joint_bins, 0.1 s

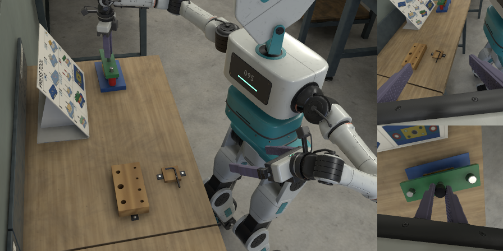R joints 83 90 -73 76 -93 100 26, 353 -643 131, 0 0 -100, -65 -76 0, 23. L joints 32 80 0 105 -42 92 -55, 362 277 320, 9 -82 -57, -100 -5 -7, 128. Torso joints 362. Base. Camera 1033 856 1220, -45 -59 -68, -83 56 6

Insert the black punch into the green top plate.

127 128 127 127 128 126 128 1 128 128 128 128 128 128 128 255 128 128 128 128
